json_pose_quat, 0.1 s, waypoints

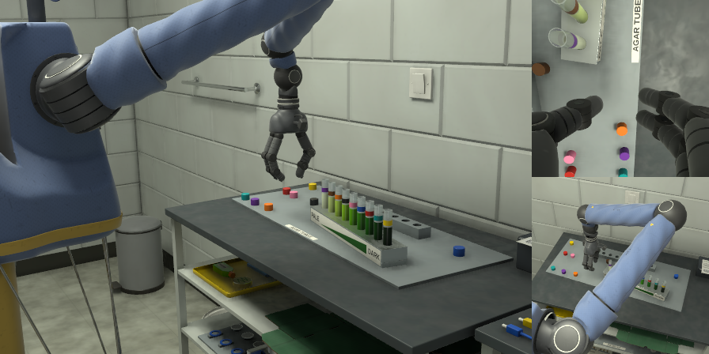R 668 -105 145, -2 -1 -100, -99 14 2, 41, tips 0 -33 176, 15 31 178, -15 31 178. Camera -297 -1522 523, 52 83 -22, 84 -54 -3
{"arm": {"position": [0.668, -0.105, 0.145], "rotation": [0.010, 0.655, -0.755, -0.002], "gripper": 0.041, "thumb": [0.000, -0.033, 0.176], "index": [0.015, 0.031, 0.178], "middle": [-0.015, 0.031, 0.178]}}

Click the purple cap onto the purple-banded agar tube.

{"arm": {"position": [0.670, -0.028, 0.118], "rotation": [0.007, 0.661, -0.751, -0.003], "gripper": 0.042}}
